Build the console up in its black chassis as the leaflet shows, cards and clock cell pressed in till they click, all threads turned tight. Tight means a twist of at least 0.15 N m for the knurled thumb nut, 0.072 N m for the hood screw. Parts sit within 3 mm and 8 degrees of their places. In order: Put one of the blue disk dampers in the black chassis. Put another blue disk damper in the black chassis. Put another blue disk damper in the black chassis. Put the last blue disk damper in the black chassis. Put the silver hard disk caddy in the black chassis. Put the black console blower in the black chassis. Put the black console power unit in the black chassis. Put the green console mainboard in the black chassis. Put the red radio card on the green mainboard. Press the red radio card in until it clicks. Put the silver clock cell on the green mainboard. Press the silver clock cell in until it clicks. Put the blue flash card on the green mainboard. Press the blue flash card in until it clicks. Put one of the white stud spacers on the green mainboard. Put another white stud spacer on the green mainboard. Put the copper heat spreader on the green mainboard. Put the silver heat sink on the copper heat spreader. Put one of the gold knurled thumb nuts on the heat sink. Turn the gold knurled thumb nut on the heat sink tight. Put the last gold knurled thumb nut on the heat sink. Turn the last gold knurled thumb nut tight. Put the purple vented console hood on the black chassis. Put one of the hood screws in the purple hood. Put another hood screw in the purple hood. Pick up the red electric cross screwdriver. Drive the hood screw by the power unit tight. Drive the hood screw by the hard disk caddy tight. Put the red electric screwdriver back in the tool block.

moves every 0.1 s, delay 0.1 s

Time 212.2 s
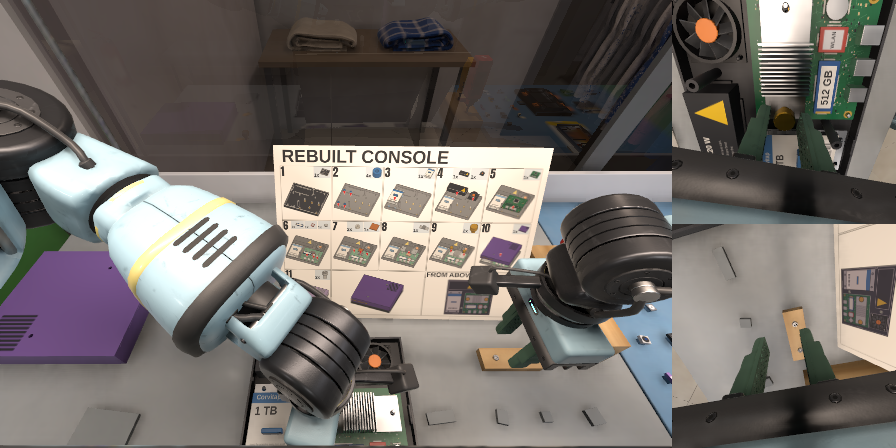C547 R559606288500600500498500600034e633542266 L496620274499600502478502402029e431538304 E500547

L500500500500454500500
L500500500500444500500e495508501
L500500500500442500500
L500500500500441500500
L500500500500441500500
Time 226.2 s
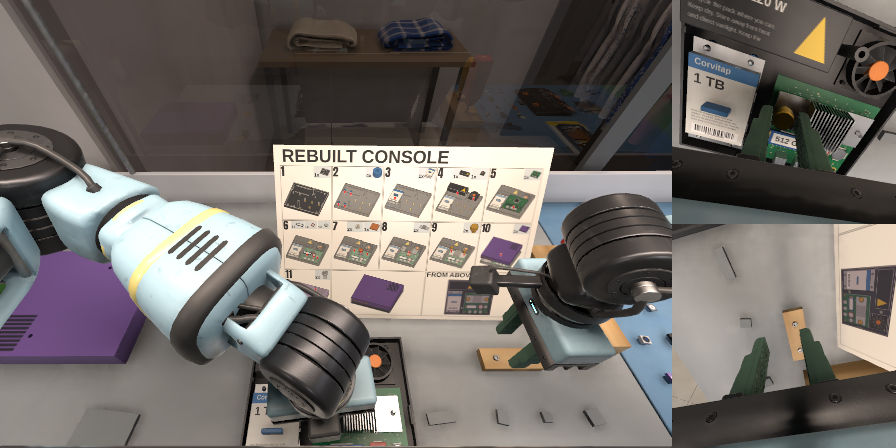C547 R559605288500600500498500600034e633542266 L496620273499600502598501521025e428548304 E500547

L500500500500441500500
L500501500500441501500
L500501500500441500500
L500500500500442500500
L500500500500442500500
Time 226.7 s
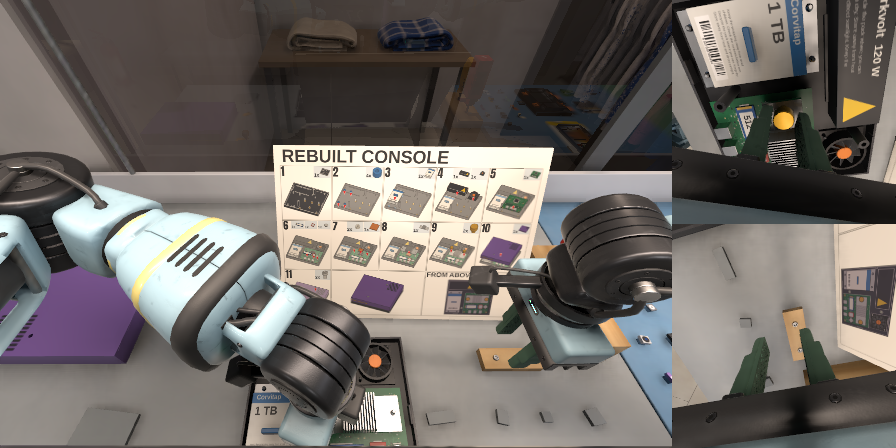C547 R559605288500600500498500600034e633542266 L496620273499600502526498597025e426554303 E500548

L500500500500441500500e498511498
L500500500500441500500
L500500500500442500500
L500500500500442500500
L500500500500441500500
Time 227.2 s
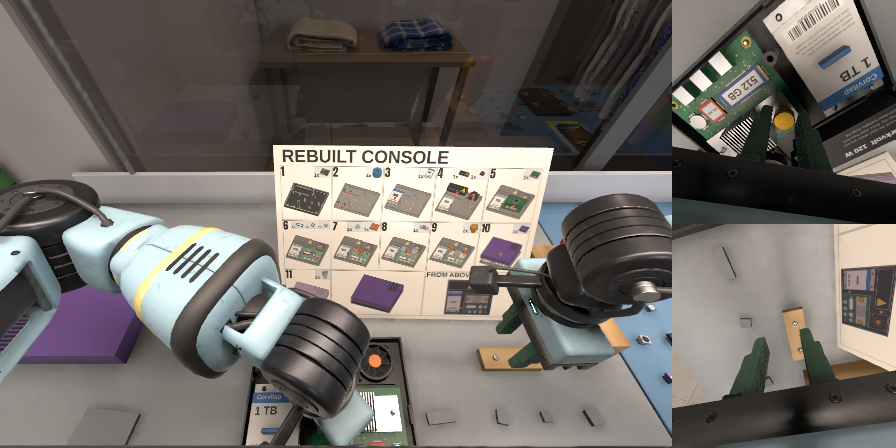C547 R559606288500600500498500600034e633542266 L496620273498600502426498567025e425562302 E500547

L500500500500441500500e498514496
L500500500500441500500
L500500500500441500500
L500501500500441500500
L500500500500445500484e499514495
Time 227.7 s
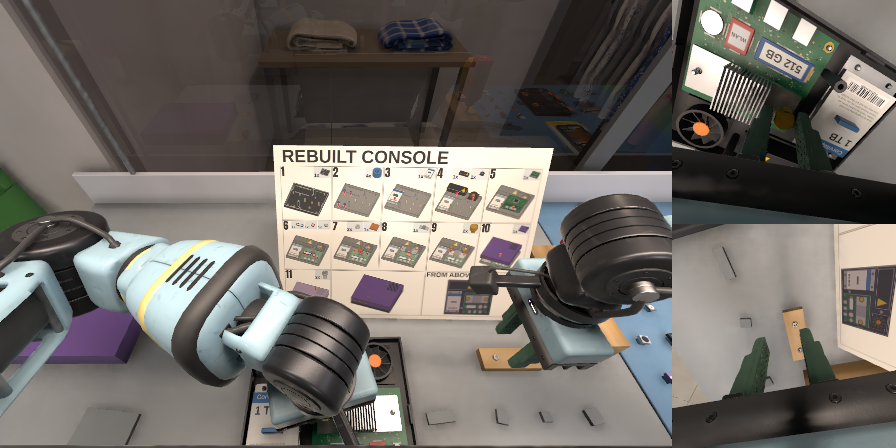C547 R559606288500600500498500600034e633542266 L496620273498600501407499464025e424570299 E500547

L500500500501466500500
L500500500501488500500
hold
L500500500500504500500
L500500500500525500500
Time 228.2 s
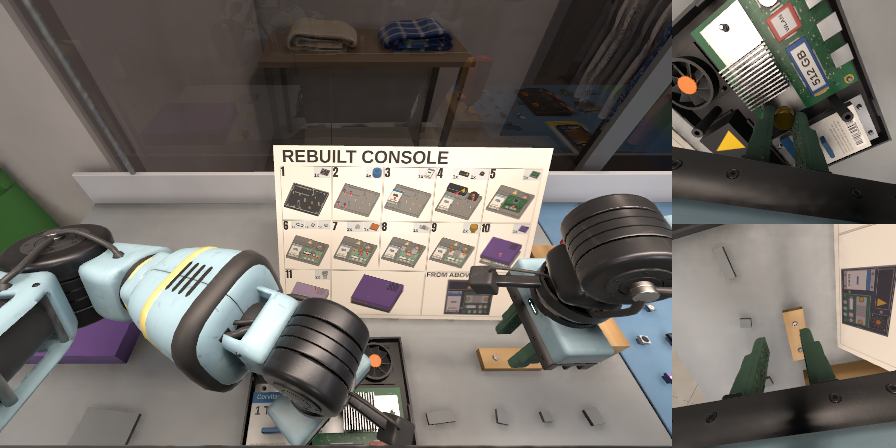C547 R559606288500600500498500600034e633542266 L496620273498600502429500430020e424574298 E500547

L500500500500547500500
L500500500500557500500e500482506
L500500500500558500500
L500500500500558500500
L500500500500559500500
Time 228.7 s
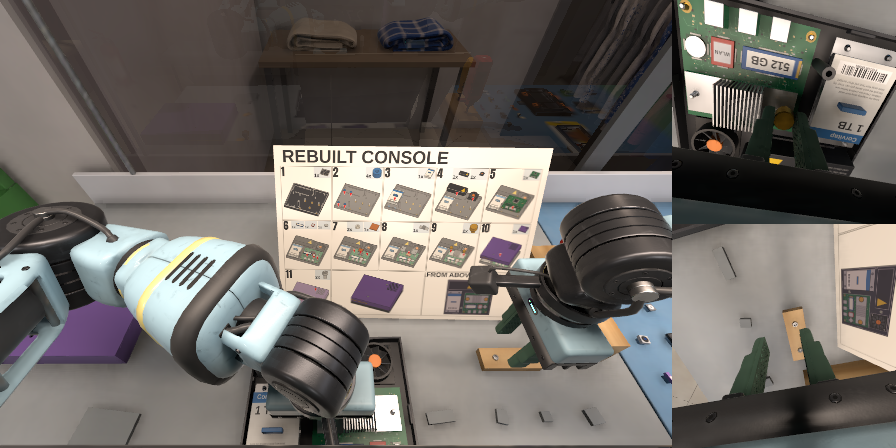C547 R559606288500600500498500600034e633542266 L496620274499600502401498512020e424568300 E500547

L500500500500559500500e502483505
L500500500500559500500
L500500500500559500500
L500500500500558500500
L500500500500558500500e504484503
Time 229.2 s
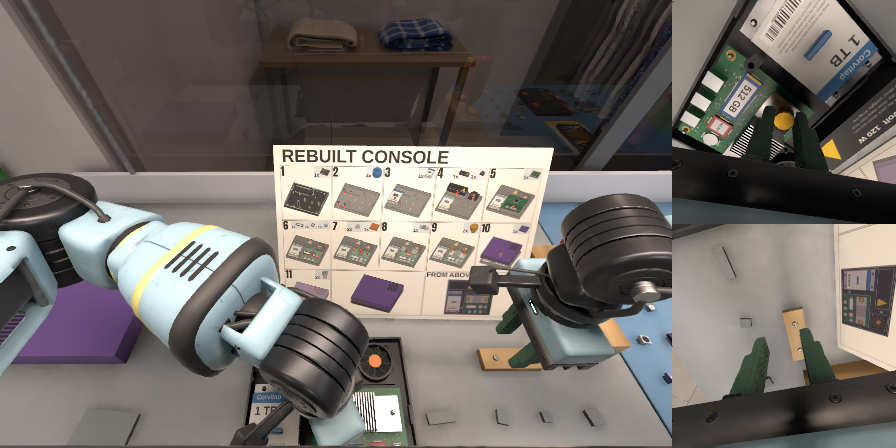C547 R559605288500600500498500600034e633542266 L496620273499600502465498594020e425560302 E500548

L500500500500559500500
L500500500500559500500
L500500500500559500500
L500500500500559500500e504485501
L500500500500559500500
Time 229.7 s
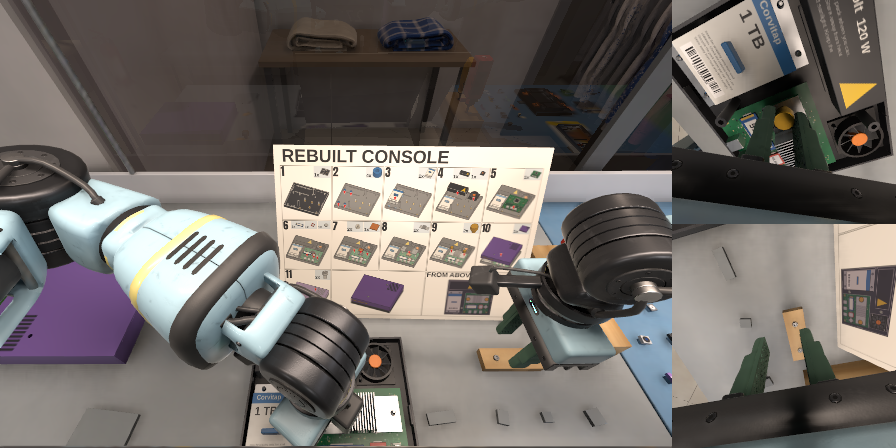C547 R559605288500600500498500600034e633542266 L496620273499600502568500573020e427552303 E500548

L500500500501558500500
L500500500501558500500
L500500500500559500500
L500500500500560500500e504486501
L500500500500559500500
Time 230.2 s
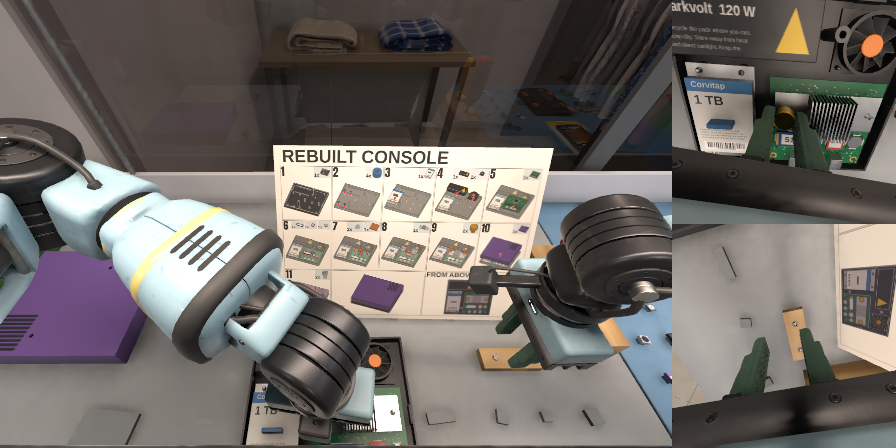C547 R559606288500600500498500600034e633542266 L496620274499600502597502474020e428546304 E500547

L500499500500560500500
L500499501500560500500
L500500500500559500500
L500500500500560500500e503488500
L500500500500556500500
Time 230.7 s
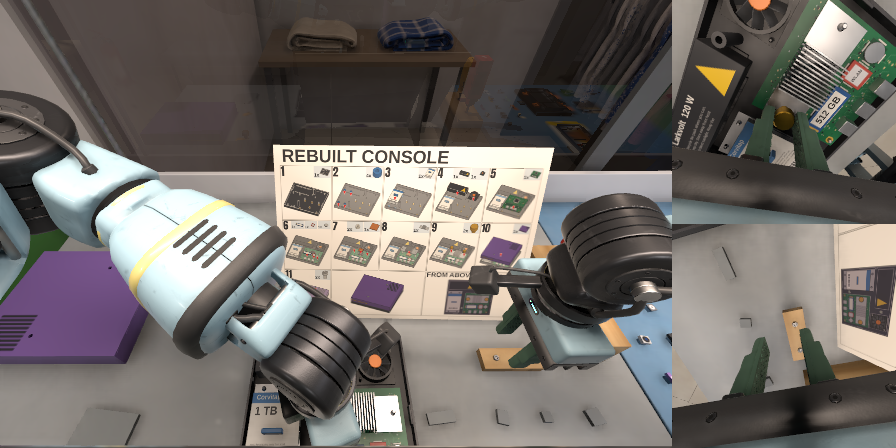C547 R559605288500600500498500600034e633542266 L496620274499600502532502405021e430540304 E500548

L500500500500535500500
L500500500500513500500
hold
hold
L500500500500501500510
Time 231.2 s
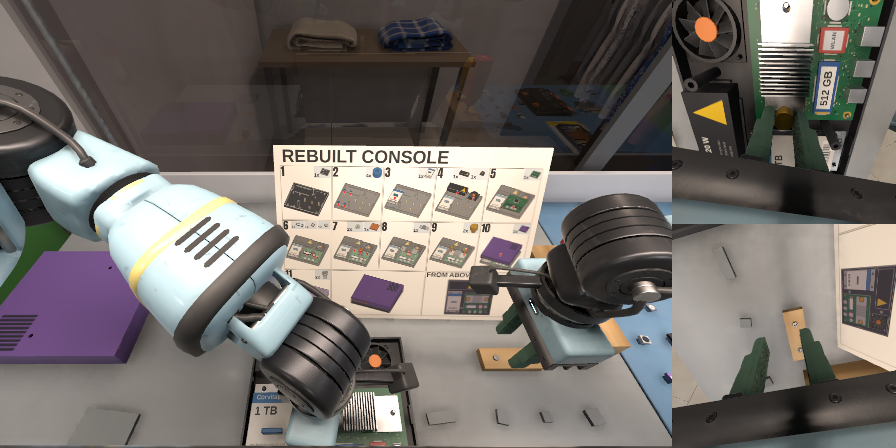C547 R559605288500600500498500600034e633542266 L496620274499600502480502402020e432537304 E500547

L500500500500501500505
hold
hold
R501499500 L500498500
R505495500 L500490500
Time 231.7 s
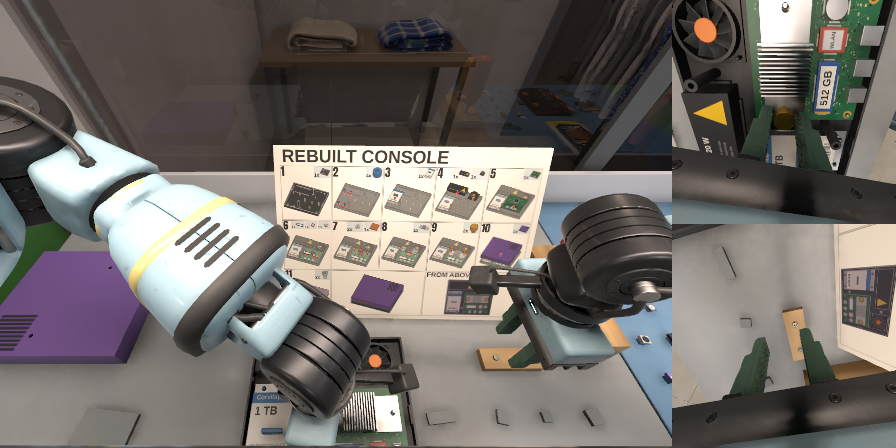C547 R559605288500600500498500600034e633542266 L496620274499600502479502402025e432537304 E500547

R511490500 L499482501
R525492500 L495478505500497500500
R536497500 L489480511500492500503
R536500500 L476487522500484500500
R527502500 L464496532500477500503
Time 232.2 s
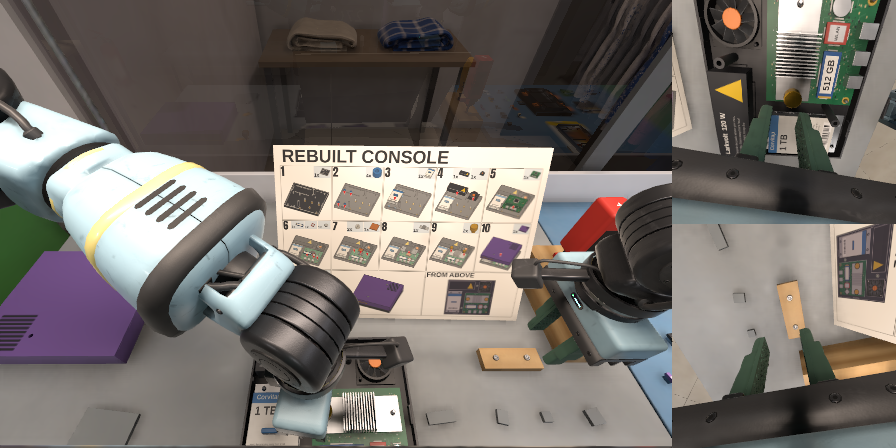C547 R571603288500600500498500600034e639542255 L492611277499600502487502401028e426532303 E500548

R514506501 L457500539500472500500e446497484
R504509501 L455501542500470500500e448497480
R501507500 L455500542500470501500e451498478
L455500541500470501503
R500501500 L455500541500471500500
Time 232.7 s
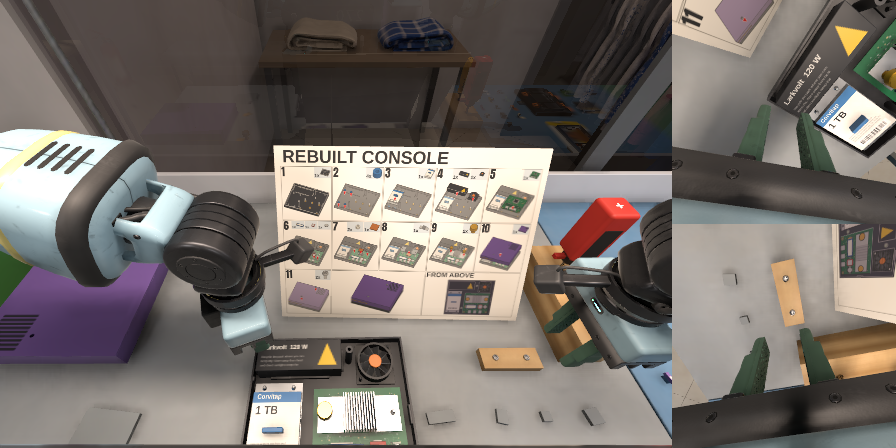C547 R577606288500600500498500600034e642544247 L469611298498600501539502408032e399531294 E500547

L455500542500471500500
L455500542500470501500
L455501541500470501504e481501485
L455501541501471501500e486501488
L457500541501472500500e489502490
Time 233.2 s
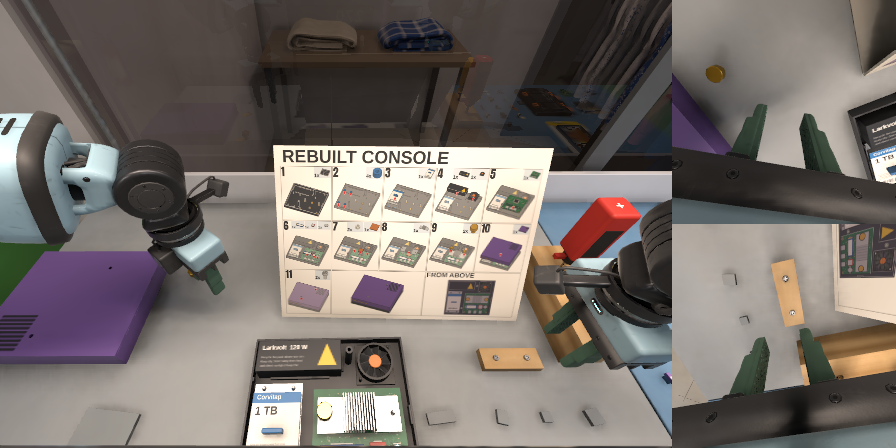C547 R577606288500600500498500600034e642544247 L446610318498600500579501439036e382533283 E500547

L464505534501476500500
L473514524500482501500
L486519514500490501500
L496519506
L500512501501500500500
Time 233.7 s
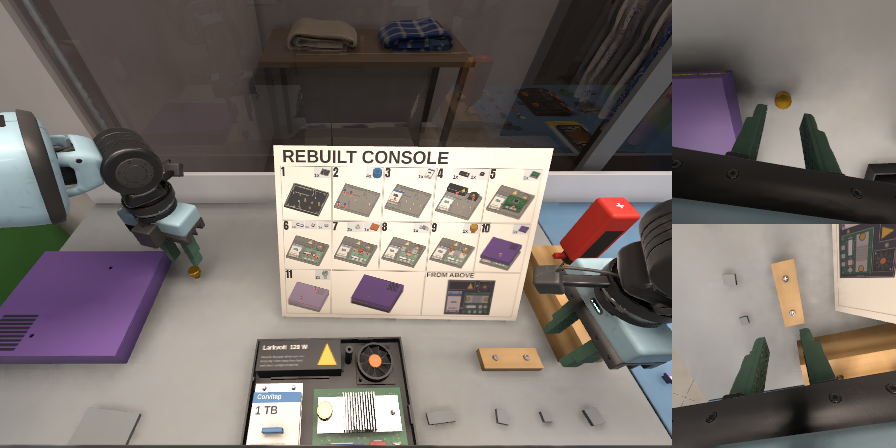C547 R577606288500600500498500600034e642544247 L429616334498600499596502474036e380536281 E500548

L500504499
hold
L500500500
L500501501
L500508501
L500516500
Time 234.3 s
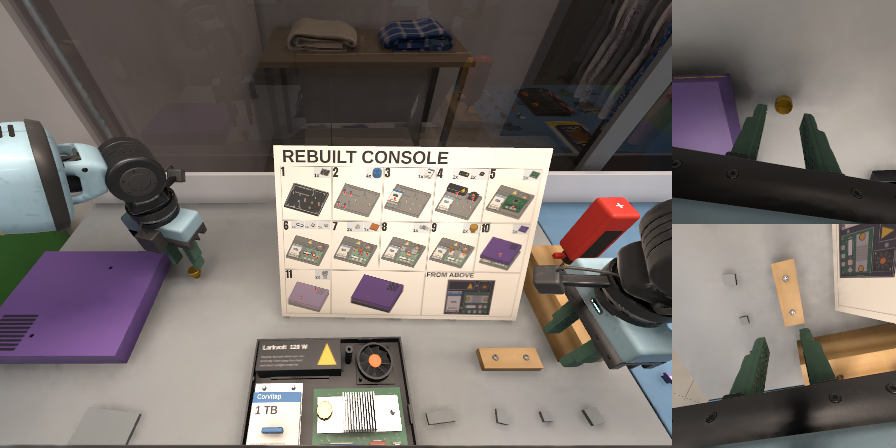C547 R577606288500600500498500600034e642544247 L429619334498600500596502473036e380538281 E500547

L500520500
L500518500
L500511500
hold
hold
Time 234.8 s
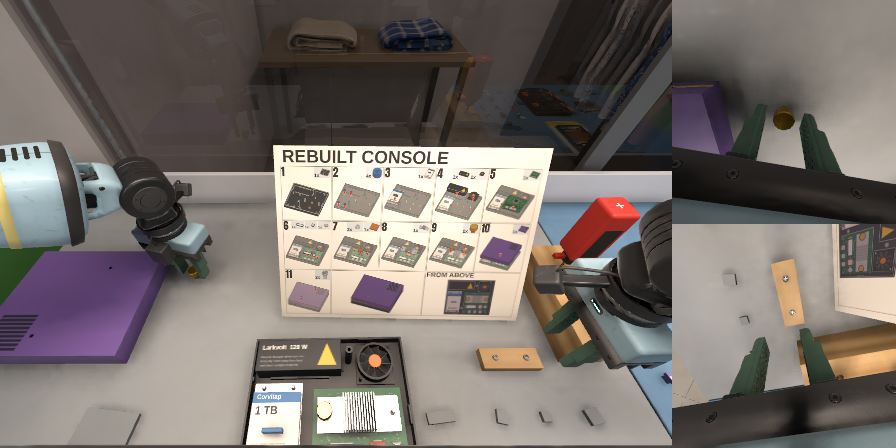C547 R577606288500600500498500600034e642544247 L429627334498600500596502473036e381542282 E500548

L500500500500500500473
hold
hold
hold
hold
